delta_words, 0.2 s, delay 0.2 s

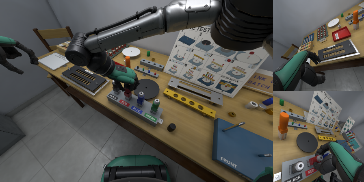R -40 308 264, 0 100 -1, 96 0 28, 20, tips 15 30 124, 24 64 125, 6 65 125, -10 42 56, -22 41 51. L -436 222 305, 0 100 0, -16 0 -99, 47, tips 15 -16 124, 24 -77 125, 7 -78 126, -10 -40 66, -21 -39 60. Base. Camera 427, 0 78 63, 100 -1 0

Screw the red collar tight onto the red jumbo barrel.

R right 2 down 3 near 1 cw 25 close 15t502513496i499493498m500493497r500500500l500500500 L right 1 open 1t500499499i500500500m500500500r500500500l500500500 B500500500
